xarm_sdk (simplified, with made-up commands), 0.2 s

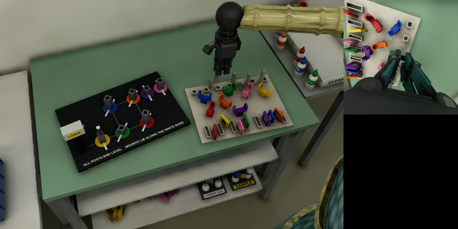R 748 -211 933, 0 0 -100, 95 -31 0, 11. Camera 82 354 1849, 51 -27 -81, -49 -87 -1
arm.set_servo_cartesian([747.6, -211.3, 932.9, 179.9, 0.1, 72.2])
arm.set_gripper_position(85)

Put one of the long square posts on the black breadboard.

arm.set_servo_cartesian([747.7, -168.1, 960.5, 179.9, 0.1, 69.2])
arm.set_gripper_position(62)
